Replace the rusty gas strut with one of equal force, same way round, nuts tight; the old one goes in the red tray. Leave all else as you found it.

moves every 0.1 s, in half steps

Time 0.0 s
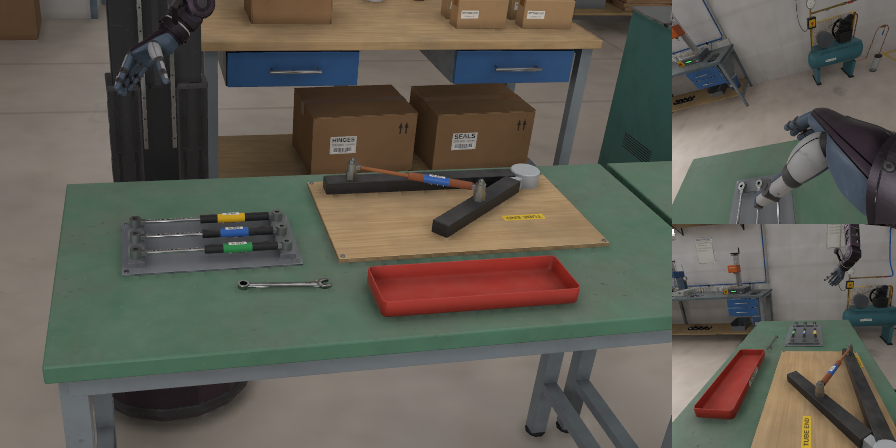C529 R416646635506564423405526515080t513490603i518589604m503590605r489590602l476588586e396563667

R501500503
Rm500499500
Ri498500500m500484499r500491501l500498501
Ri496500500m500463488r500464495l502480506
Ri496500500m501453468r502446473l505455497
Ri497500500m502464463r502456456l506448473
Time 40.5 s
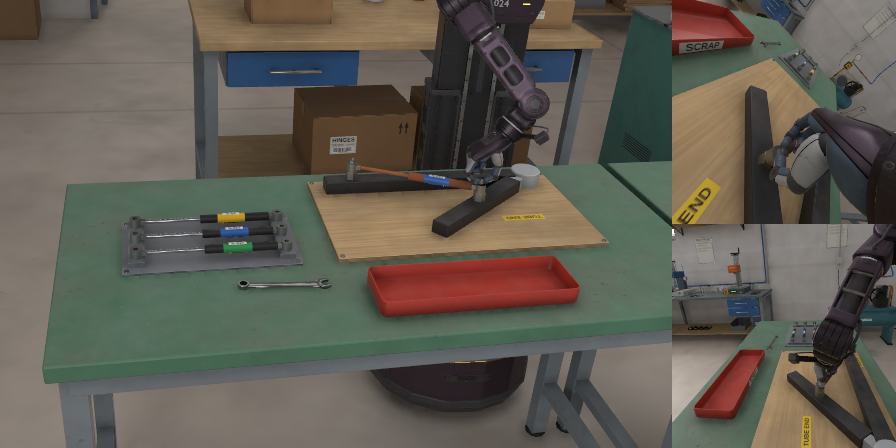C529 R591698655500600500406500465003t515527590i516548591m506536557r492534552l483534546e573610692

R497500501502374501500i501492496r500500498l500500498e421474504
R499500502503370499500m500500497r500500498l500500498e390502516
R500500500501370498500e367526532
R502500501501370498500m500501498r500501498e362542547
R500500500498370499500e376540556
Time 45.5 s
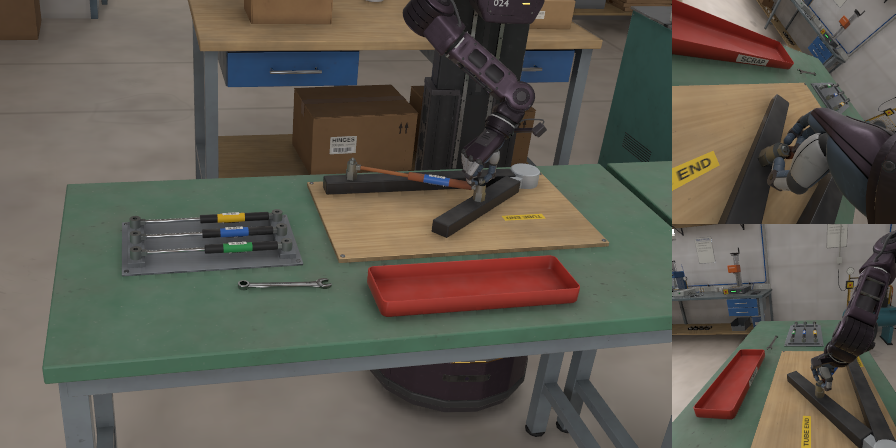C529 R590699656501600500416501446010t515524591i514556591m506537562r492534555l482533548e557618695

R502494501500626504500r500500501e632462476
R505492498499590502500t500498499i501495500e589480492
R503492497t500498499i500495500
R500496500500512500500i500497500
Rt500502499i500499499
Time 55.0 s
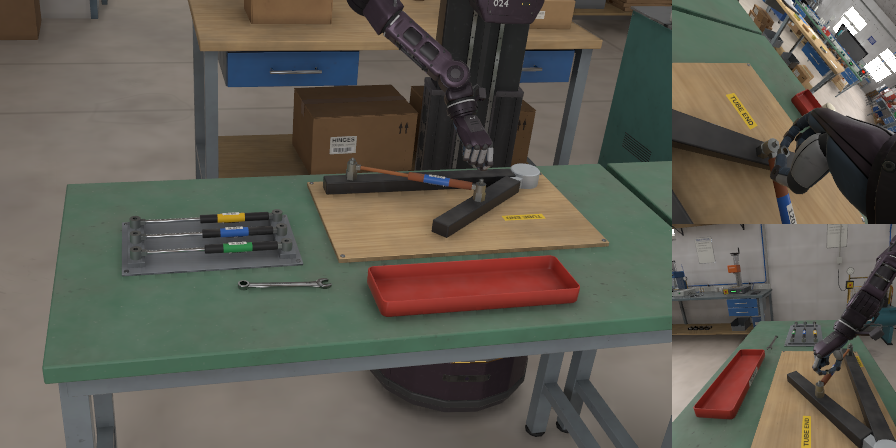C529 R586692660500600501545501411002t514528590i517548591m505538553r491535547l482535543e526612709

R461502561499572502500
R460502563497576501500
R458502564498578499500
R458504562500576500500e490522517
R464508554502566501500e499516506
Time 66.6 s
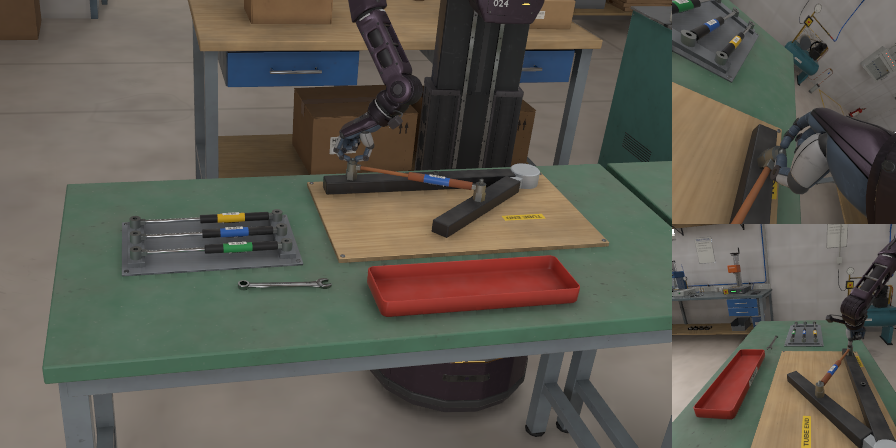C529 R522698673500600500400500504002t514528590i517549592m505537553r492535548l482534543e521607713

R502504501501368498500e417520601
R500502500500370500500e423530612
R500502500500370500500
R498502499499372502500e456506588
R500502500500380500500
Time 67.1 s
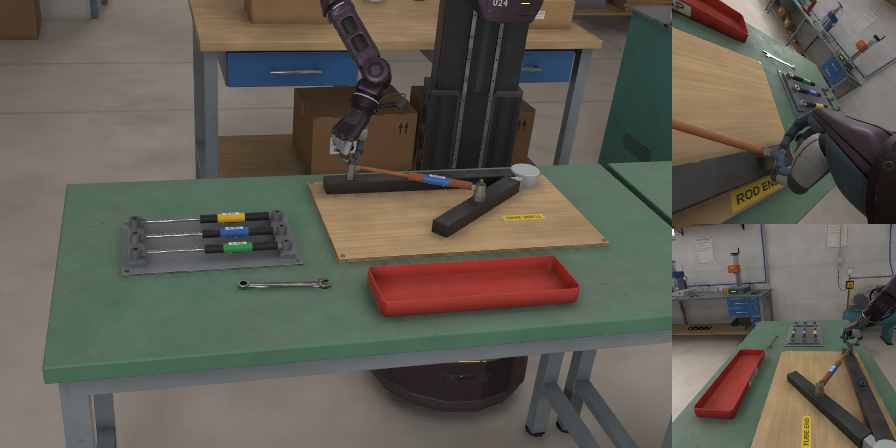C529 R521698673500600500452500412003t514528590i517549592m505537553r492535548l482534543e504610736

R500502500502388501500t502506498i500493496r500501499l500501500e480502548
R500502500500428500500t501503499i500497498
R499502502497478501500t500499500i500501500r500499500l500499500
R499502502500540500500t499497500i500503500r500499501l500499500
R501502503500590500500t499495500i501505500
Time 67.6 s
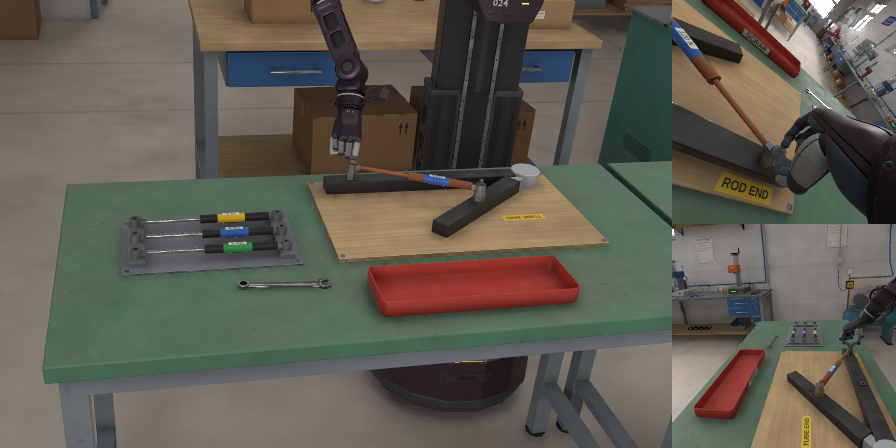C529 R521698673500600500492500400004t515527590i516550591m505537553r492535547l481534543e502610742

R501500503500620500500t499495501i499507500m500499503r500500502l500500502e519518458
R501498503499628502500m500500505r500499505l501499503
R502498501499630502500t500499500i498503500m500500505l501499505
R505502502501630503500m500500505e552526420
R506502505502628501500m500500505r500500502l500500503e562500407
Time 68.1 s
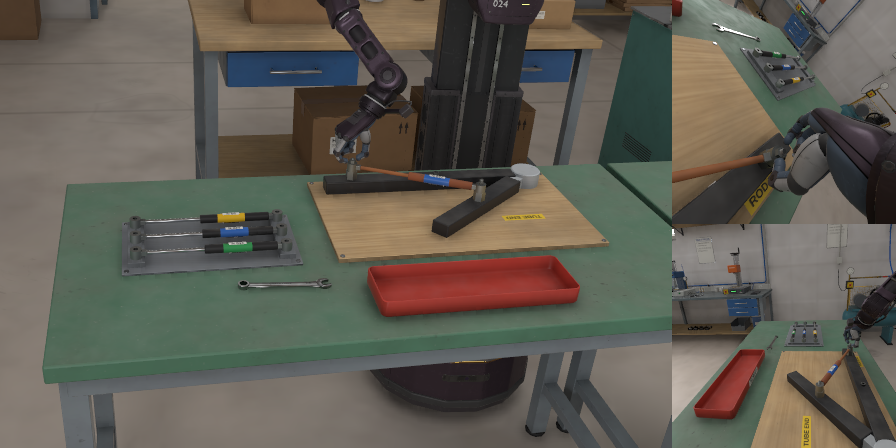C529 R521698673501600500410500457012t514522590i515557591m505537559r492534552l482533547e509616728

R505500502502628501500t501503500i500497500r500500503l500500503e572472399
R503496499501630503500t501504500i501495500e580464402
R503494499501626503500e579472417
R503494499499590502500t500503500i500495500
R503494499500542500500i500495500
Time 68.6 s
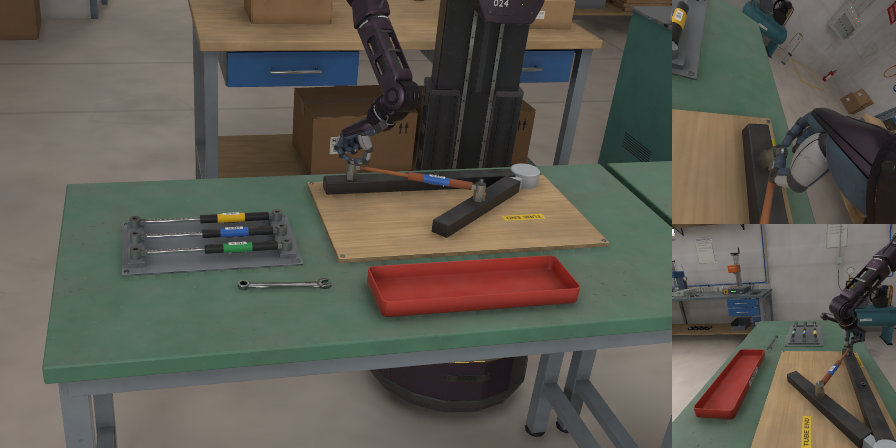C529 R522698673500600499416500554005t515526590i515552591m505537562r492534555l482533550e526611708

hold
R504498502500502500500t500498500i500499500
Rt500502499i500497498m500500499r500500499l500500499
Rt500505497i501494496m500500497r500500497l501500498
R502498501500480500500t501506497i502493496e498486499
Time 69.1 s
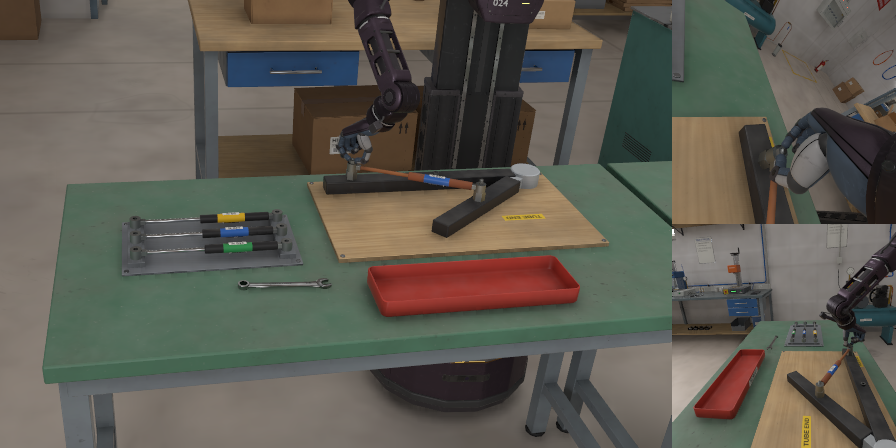C529 R522698673500600500419500558003t515528590i515550592m505537561r492534554l482533549e527611708

R499498502500434500500t501507497i502491495m500500497l501500498
R499496502500394500500i502491496m500500497r500500498l500500498
R499498502500374500500r500500498l500500498e441482552
R501500503501370498500m500500497r500500498l500500498e425506578
R502500501501372498500r500500498l500500498e420528600
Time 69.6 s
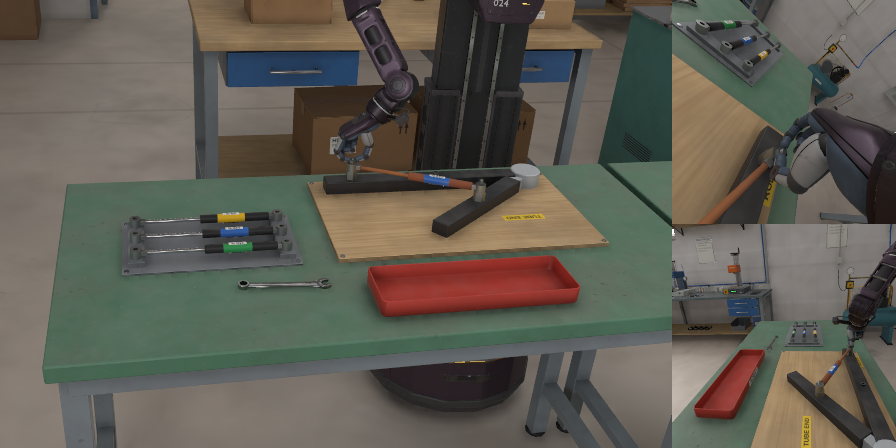C529 R522698673500600500402500478002t515528590i517549592m506537557r492534551l482533546e517607717

R500500500500372500500m500500498r500500498e422526614
R500500500499372502500m500500498r500500498l500501498
R500500500499374502500e455504589
R500500500500380500500
R500500500501392498500t501506498i500493496m500501499r500501499e481498546
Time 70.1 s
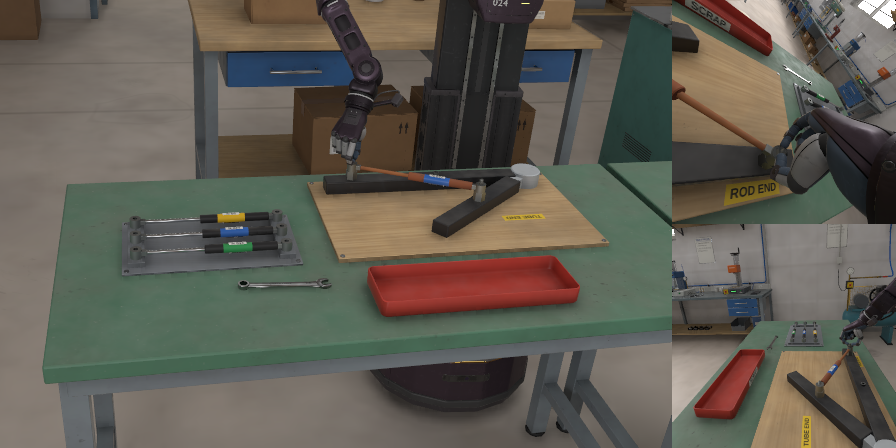C529 R522698673500600501473501404002t515528590i517549592m506537554r492534549l482534544e503610739

R500500500498434499500t500502499i500497499m500501500
R500500500498484499500t500499500i500501500m500500501r500500501
R499500502500546500500t500497500i501503500m500499501r500499501
R499500502500594500500t499494502i500505500
R501498503499622502500t499494501i499507500m500499503r500500502l500499503
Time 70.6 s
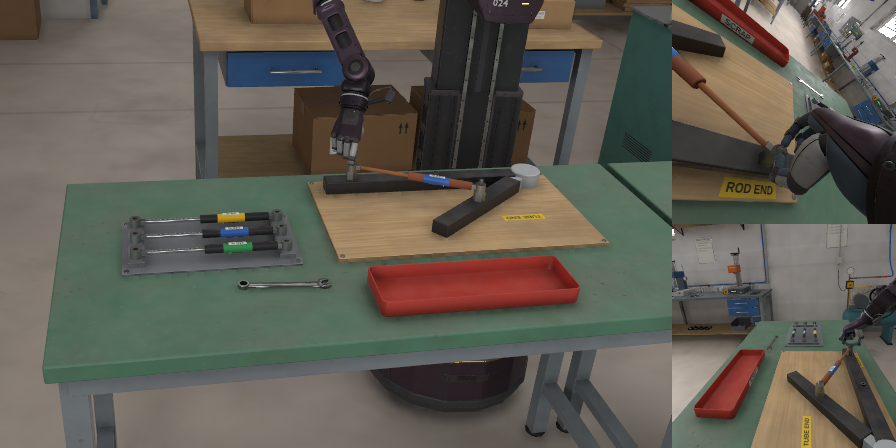C529 R521698673500600501472501404007t515525590i517552592m506537554r492533549l482534544e502612741

R502498501499628502500t500497500m500500505r500500502e533526438
R504500502499628502500i498502500m500500505r499501504
R504500502499628502500m500500505r500500503e551516418
R507502503502628501500r500500503l500500501e564494402
R505498502502628501500t500504501i500495500r500500503l500500503e573468397
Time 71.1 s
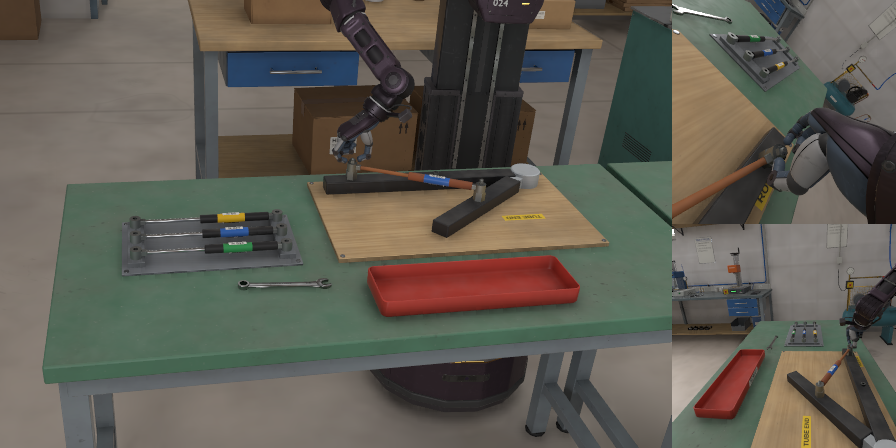C529 R522699673501600500402501479011t515522590i514557592m506536561r492534553l482533547e513616723

R503494499501630503500i501495500m500500501e583460399
R503492499501624503500t500504500i501494499e578472419
R503492497499586502500i501495500e554488450
R503496497500538500500t500502500i500500499
R502498501500508500500t500502500i500501500
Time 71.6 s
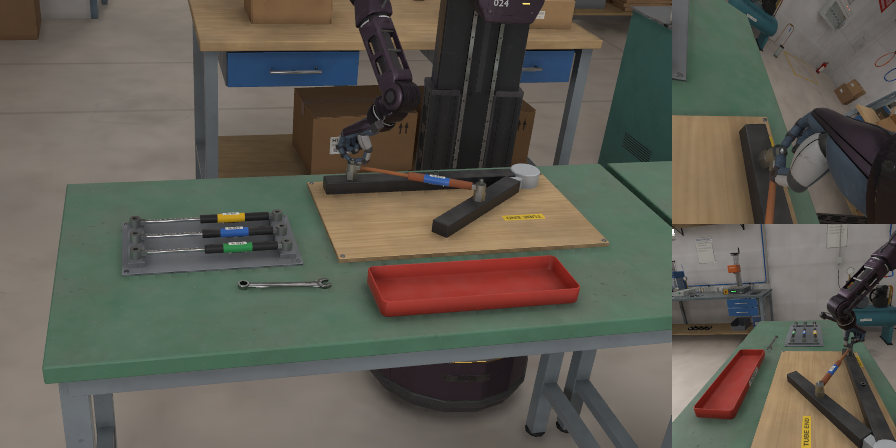C529 R522698673500600500418500558004t515527590i515551592m506536562r492534555l482533550e527610708

Rt500499500i500497499
Rt500502498i501494498m500500499r500500499l501500499
R499498502500478500500t501505497i502491496m500500497r500500497l501500498
R499498502500432500500t501506497i502491496
R499498502500390500500t501507497i501491496m500500497l500500498
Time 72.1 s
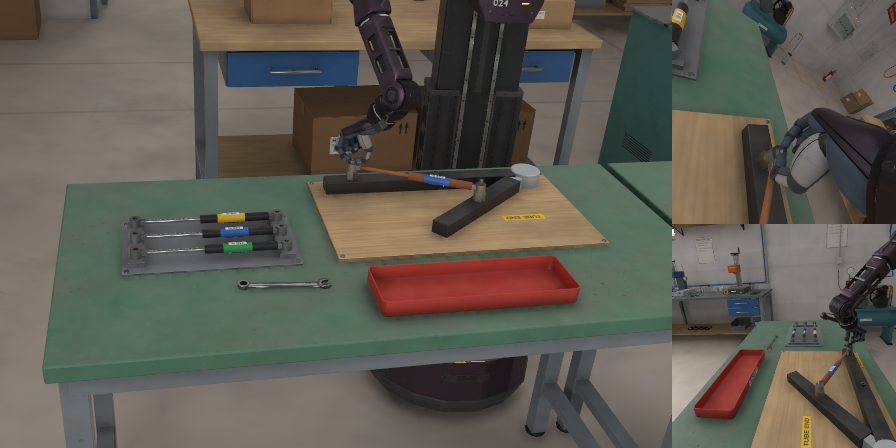C529 R522698673500600500409500541002t515527590i516549591m506536560r492534553l482533548e525609709

R499498502500372500500m500500497r500500498l500500498e440484554
R501500503501370498500r500500498e423508582
R502502501501370498500m500500497r500500498l501501498e418526603
R500500500500372500500r500500498e425526611
R500500500497370501500
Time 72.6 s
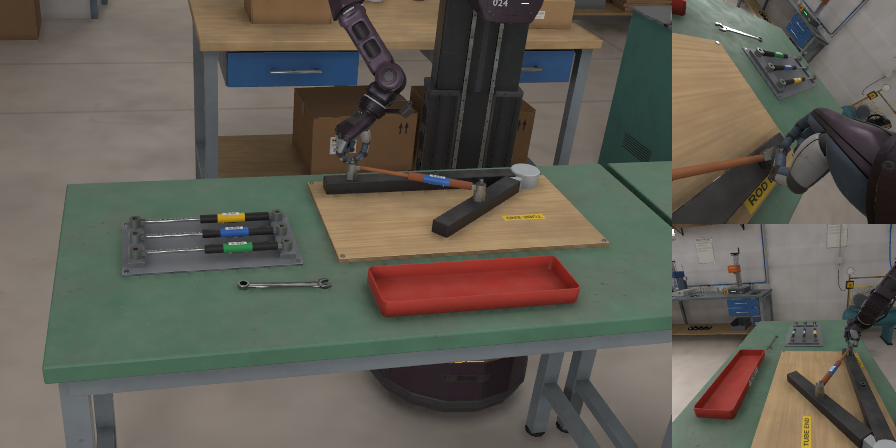C529 R521698673501600501422501438002t515528590i515549592m506536556r492534551l483534545e509610728

R500500500499372502500i502491495m500500498r500500498l500500498e456502588
R500500500500380500500
R500500500500396500500t500506498i501493497l500500499e483498543
R500500500498438499500t500502499i500498499m500500501r500500501l500500501
R499500502498490499500t500499500i499501500
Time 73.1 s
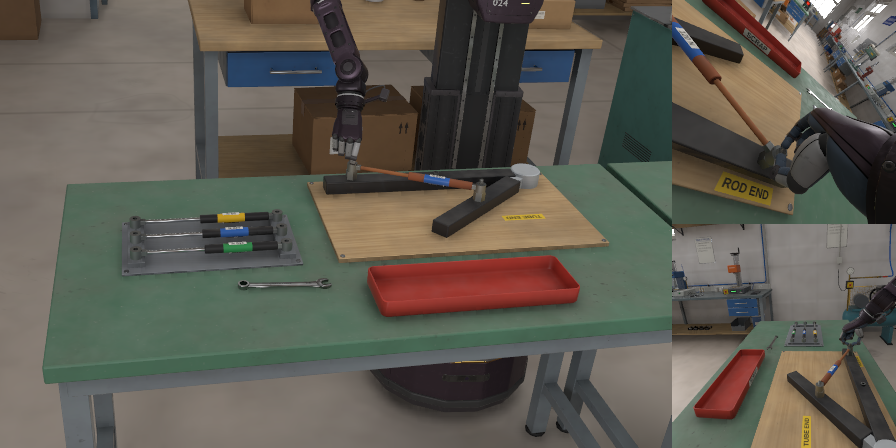C529 R522698672500600500502500400002t515527590i515549592m506536554r492534549l482534544e502609742

R498500504500552500500t500496500i499503500
R501500503500598500500t500494501i499505500
R501498503500624500500i499507499m500500503r500500502l500499502
R502498501499628502500t499498500i499506499m500500505r500500503l500499503
R504500502499628502500i500503500m500500505r500500503e542526427
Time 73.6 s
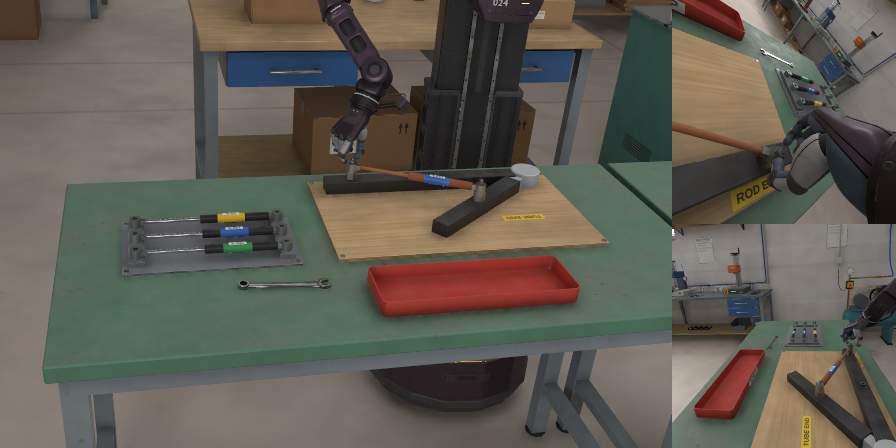C529 R521698673501600500432500426012t515522591i514557591m506536558r492534552l482533546e505614736

R505502502502628501500m500500504r500501503l500500503e551514416
R507502503502628501500i500499500r500500502e564488402
R505498502502628501500t500505500i500495500m500500502r500500502l500500502e577468394
R503494499501628503500e581462403
R503492499501620503500i501495500e574476424
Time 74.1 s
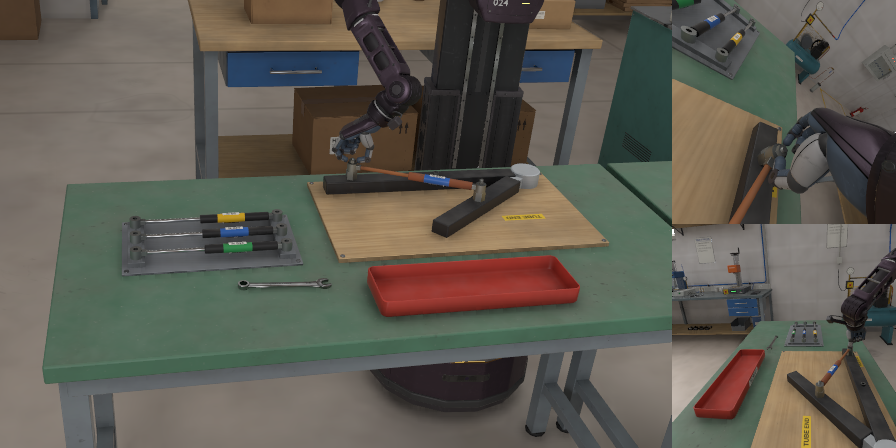C529 R522699674501600500403501525007t514525590i515554592m506536562r492534555l482533550e521611713

R503494497499580502500t500499500i500495500e548488456
R503494499500536500500t500497500i500499500
Rt501500499i501497499m500500499
R502498501t501505498i501495497m500500498r500500498l500500498
Rt501509497i501492496m500500497l501500498
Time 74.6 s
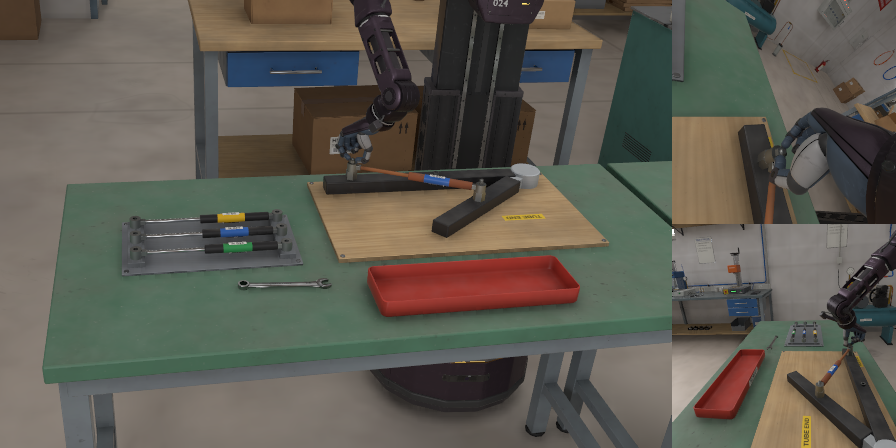C529 R522698673500600500418500558004t515526590i516550591m506536561r492534555l482533550e527610708

Rm500500497r500500497
R502498501500474500500i502492497m500500497l501501498
R499500502500426500500m500500497r500500498l500500498
R499500502500388500500t501507497i502491496r499500498l500500498
R499502502500372500500m500500497r499500498l500500498e439488556
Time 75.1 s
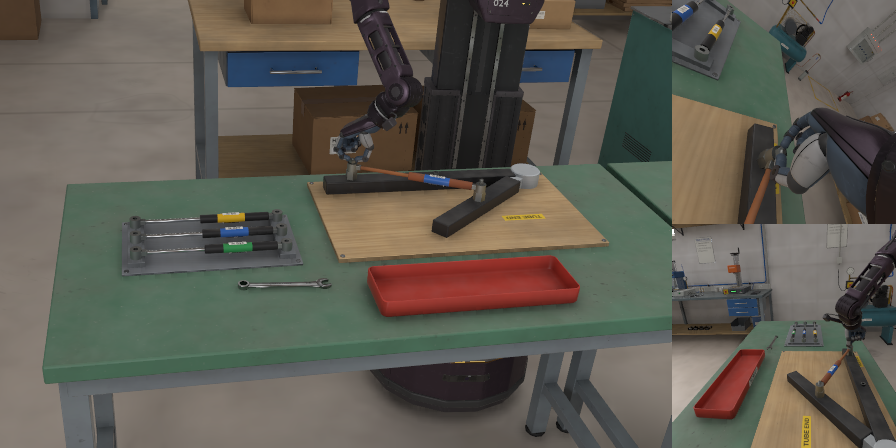C529 R522698673500600500402500520002t515528590i517549592m506536557r492534551l482533546e523607711

R500502500501368498500r500500498e423510583
R500502500501370498500e416526607
R500502500500370500500m500501498r500501498l500501498e429528608
R500502500497372501500
R501502498500376500500e460504583
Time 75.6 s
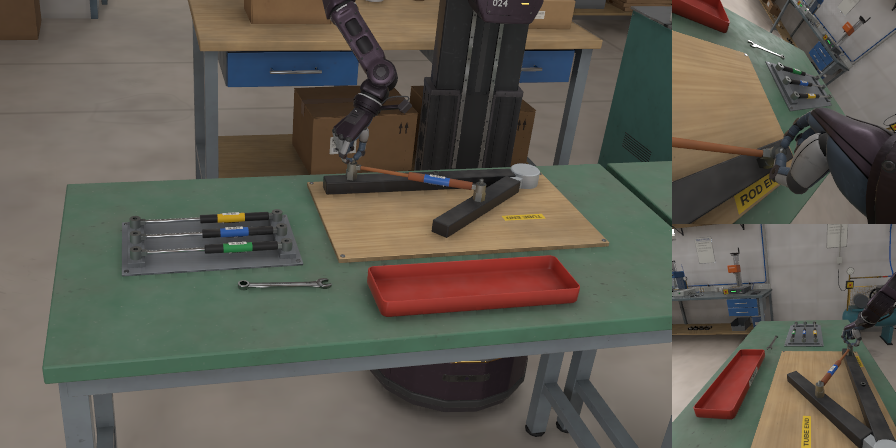C529 R521698673500600500440500420003t515528590i517549592m506537554r492534548l482534544e506610733

R501502498500382500500
R500502500500398500500t501505498i500494497r500501499
R500500500498442499500t500502499i500498499r500501500e493496515
R499500502500496500500t500499500i500501500r500500501
R499502502500558500500t500496500i501504500r500499501
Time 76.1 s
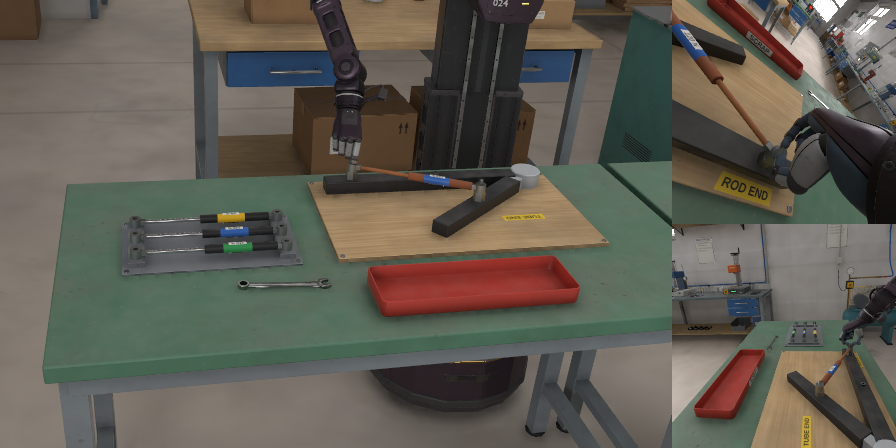C529 R521698672500600500499500400003t515527590i516549592m506537553r492535548l482534543e502609742

R501502503500602500500t500494500i500507500m500500501l500500501
R502500501497624501500t500494501i499507500m500499504r500500502l500498502
R504498502499626502500t499498501i498504500m500500505r500500502l500499504
R504498502499628502500m500500505r500499505
R505500504502628501500m500500505l500500502e554516415
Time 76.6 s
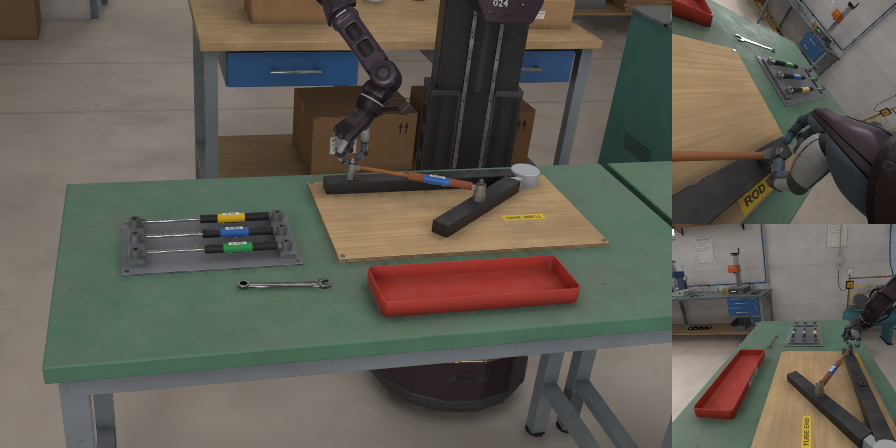C529 R521698673501600500417500444012t514522590i515557592m506537558r492534551l482533547e508616732

R506502505502630501500r500500504l500500501e565486400
R505498502502630501500t500505500i500495500m499500503l501500503e577464392
R503494499501628503500e581464405
R502492496501618503500i500495500m500500501e572478429
R503494497501576503500i501495500e547492460
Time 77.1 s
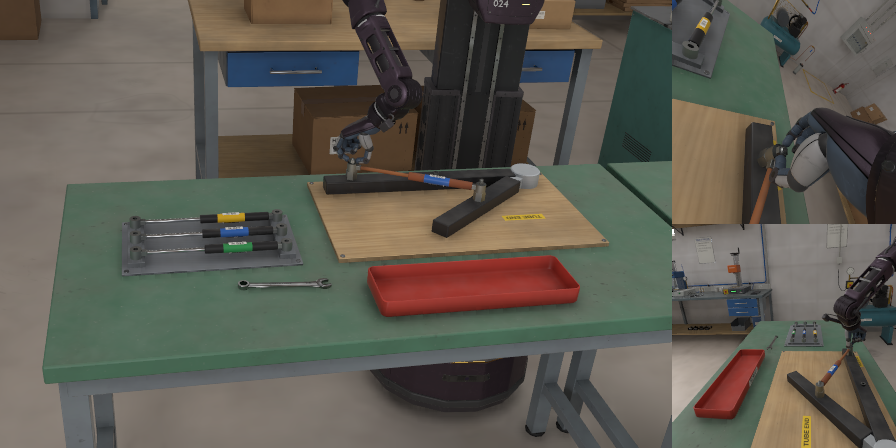C529 R522699673500600500411500546005t514526591i515553592m505537562r492534555l482533550e525611710

R503496499500532500500t500498499i500499499
Rt501501499i501496498m500500499r500500499l500500499
Rt501505497i501494496m500500497r500500497l500500498
Rt501507497i501493496
Rt501507497i501492496m500500497l500500498
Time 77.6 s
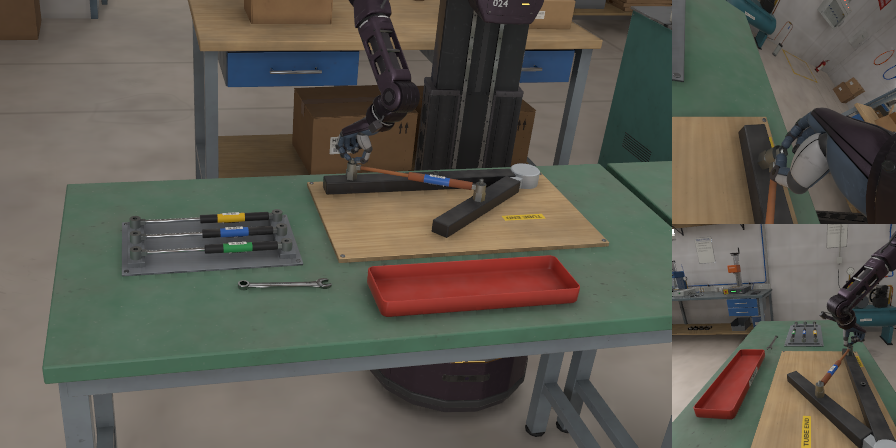C529 R522698673500600500418500558003t515528589i515550591m505537560r492534553l482533548e527611708

Rm500500497r500500498l500500498
R502498501500468500500r500500498
R499498502500420500500m500500497r500500498l501500498
R499498502500384500500r500500498
R499500502500372500500e443486553
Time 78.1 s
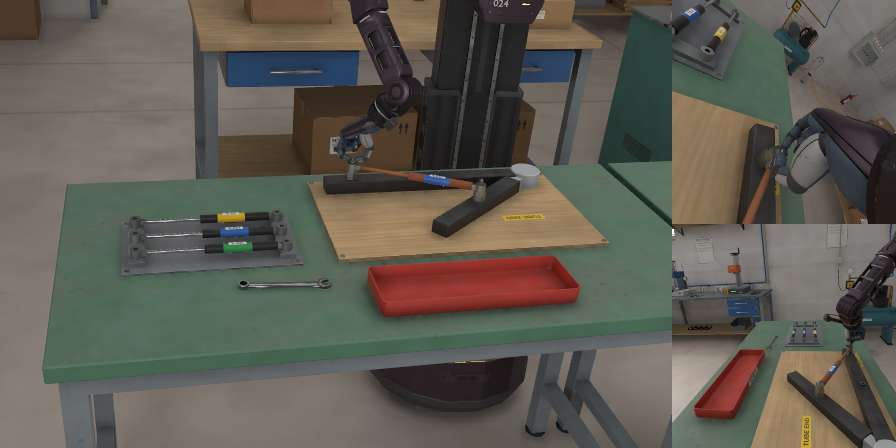C529 R522698673500600500401500516003t515528590i515549591m506537556r492534550l483533546e522607711

R501502503500372500500m500500498r500500498l500500498e424510584
R501502503500372500500e419528606
R500500500500370500500e428528610
R498498499500370500500m500501499r499501499l500501499
R498498499500376500500e460502583
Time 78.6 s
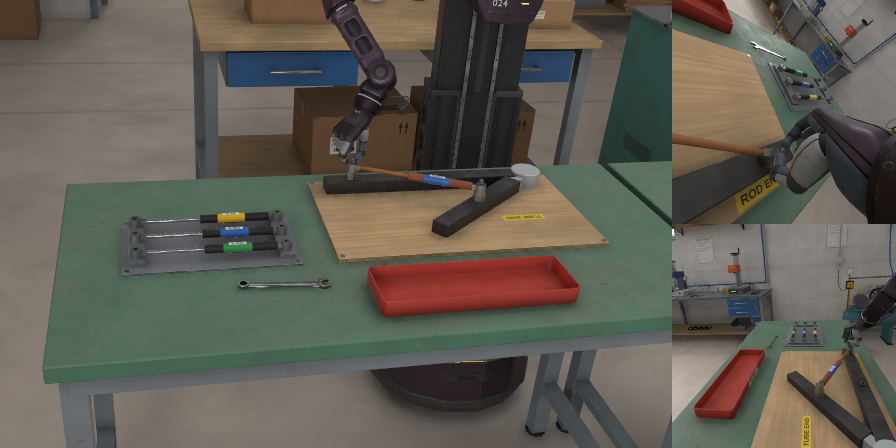C529 R522698673500600501442501419003t515528589i515550591m506537554r492534548l482534544e506610734

R500500500500384500500
R500500500498404499500t500504499i501494498
Rt500501500i500499500
R499500502498502499500t500498500i500501500
R499500502500562500500t500496501i499504500
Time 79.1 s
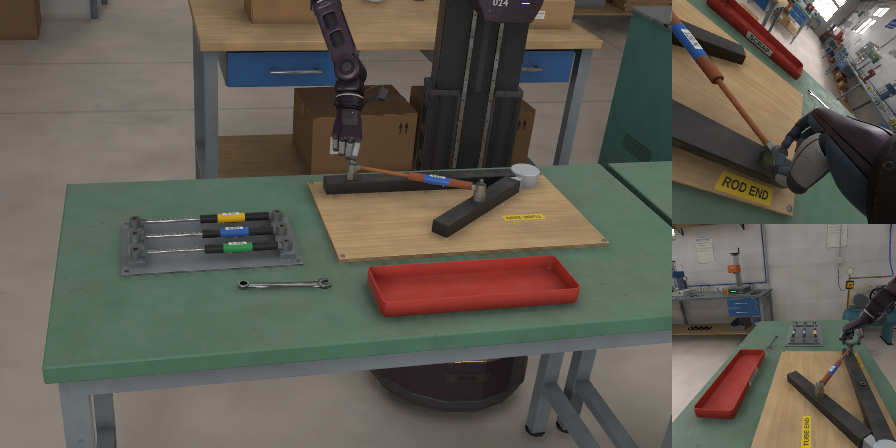C529 R521698672500600500499500400004t515527590i515550591m506538553r491535548l482534543e502609741

R499500502500604500500t500494501i499505500
R502498501499624502500t500496500
R504498502499628502500i500503500m500499503r500500502l500499502
R505500502499630502500i500502500m500499506l501498502
R505502502502630501500t499500500m500499506r500499505l500499504e553516417
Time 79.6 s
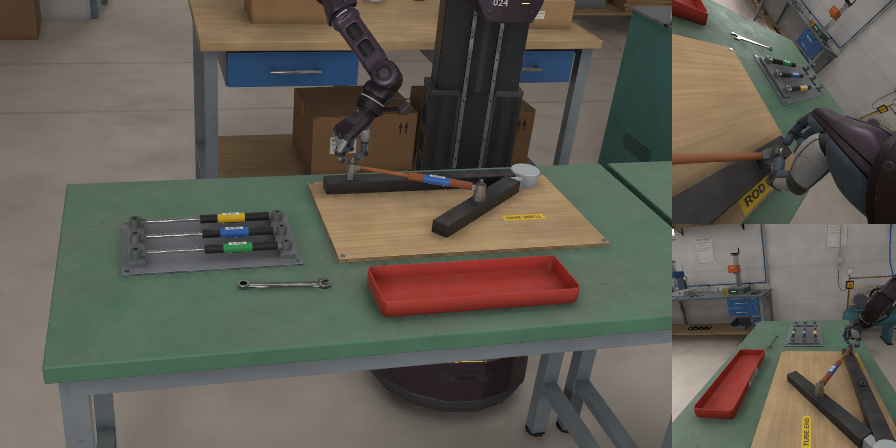C529 R521698673501600499416500446011t515522590i515556591m506537556r491534549l482533545e508616731

R507502503502628501500m500500505r500499503e568488399
R504496500501628503500t499504501i500495500m500500504r500500505l500500504e579464393
R503494499501628503500e579466408
R503492499501616503500t500504500e572478427
R503494497500570500500i500495500r500500501e544488461
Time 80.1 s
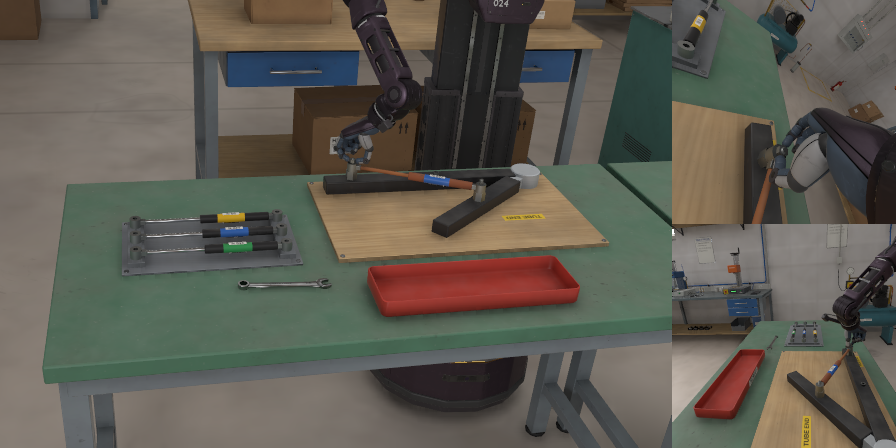C529 R522699674500600500412500547006t514526591i515552592m506536562r492534555l482533550e525611709

Rt500502500i500501500
R502498501500504500500t500502500i500501500
Rt500500499i500497498
Rt500503498i501493497m500500498r500500498l500500498
R499498502500464500500t501505497i502491496m500500497l501500498
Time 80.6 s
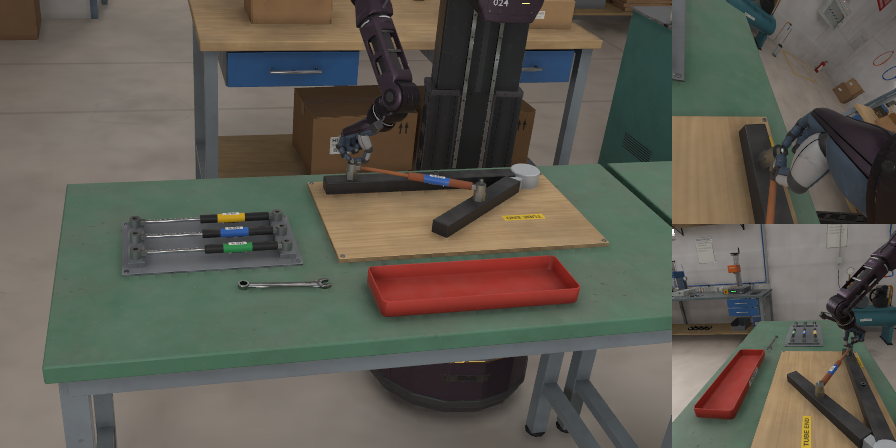C529 R522698673500600500418500558003t514528590i515551591m506536562r492534555l482533549e528610707

R498498504500416500500r500500497
R498498504500380500500t501507497i501491496m500500497l501501498
R498500504501372498500m500500497r500500498e435492561
R501500503501370498500r500500498l500500498e420518589
R501500503499370497500m500500497r500500498l500500498e417534610
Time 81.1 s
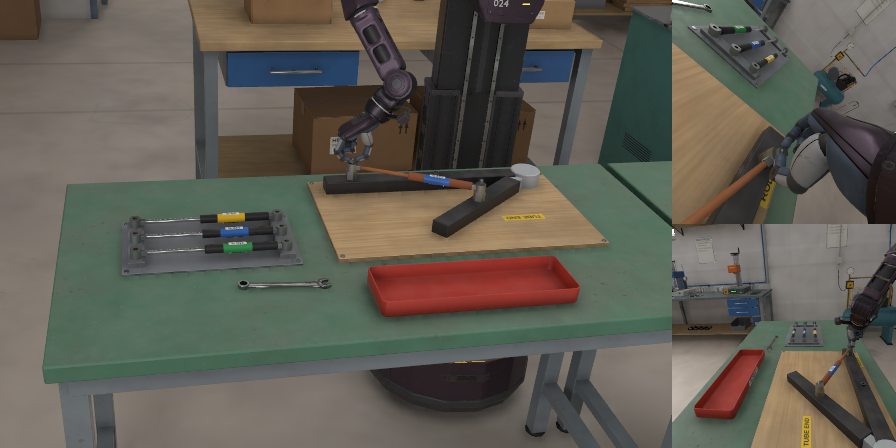C529 R522698673500600501404501471003t515527590i515549591m506536557r492534552l483533546e515607719

R500498500498370499500e426520614
R500498500497370501500m500500497r500500498l500500498e443508601
R500500500499376502500
R500500500500382500500e475498561
R500500500500406500500t500505498i501495498l500501500
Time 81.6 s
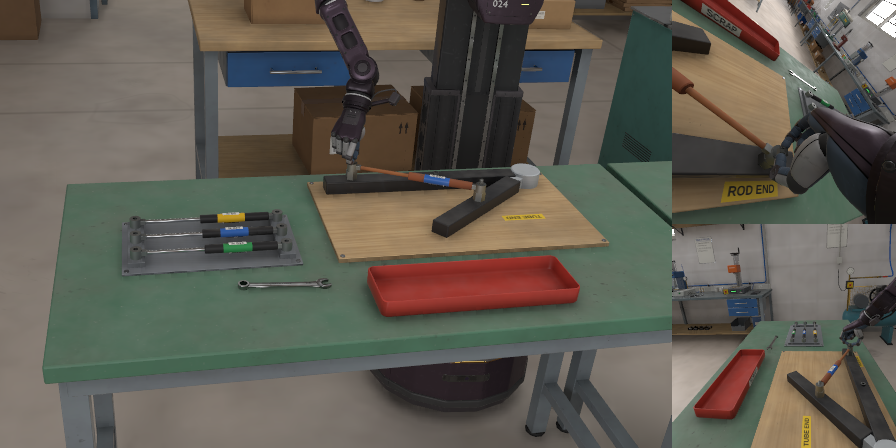C529 R521698672500600501481501402002t515528590i515549592m506536554r492534549l482533544e503610740

Rt500501500i500499500m500500501r500500501l500500501
R499500502500510500500t500498500i500502500
R498500504500568500500t500496500i499504500
R501500503500608500500t500493500i499507499m500500501r500500501l500500501
R502498501497626501500t499496500i499507499m500500504r500500502l501499502
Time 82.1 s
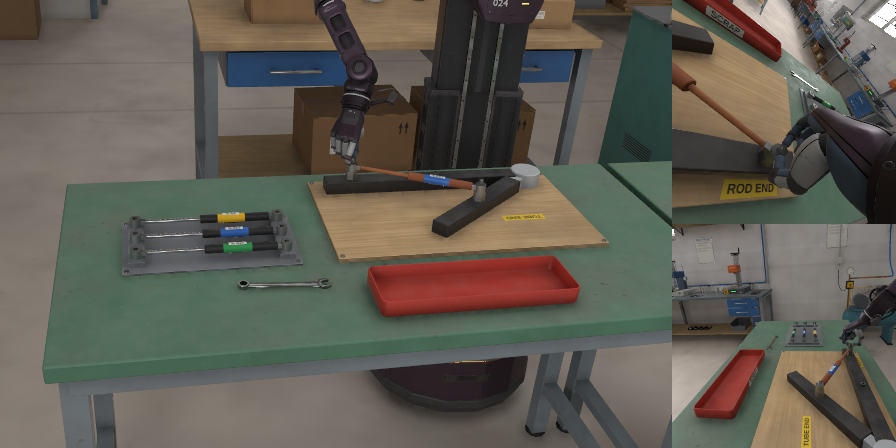C529 R521698673500600501463501407008t515524590i515554592m506536555r492534550l482533545e503612740

R504498502497628501500i499504500m500500505l501499502
R504500502499626502500i500501500m500500505r500500502l501499502e544528428
R505502502502626501500m500500504r500500502e554510415
R507500503502628501500i500499500l500500502e569480397
R505498502502630501500t500504500i500495500m500500502r500500503l500501503e578462395
